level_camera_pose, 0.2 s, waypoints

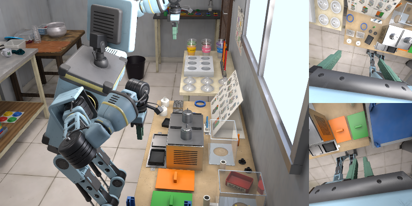R -80 726 1012, 0 100 0, -14 0 -99, 17. L 105 543 1757, 0 100 0, -13 0 -99, 110. Base. Camera 1109, -2 50 87, 100 3 0
R480682503500600500486500401017 L526636689500600500487500401110 B500500500

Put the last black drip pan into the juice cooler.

R480682503500600500487500401017 L525639688500600500491500400070
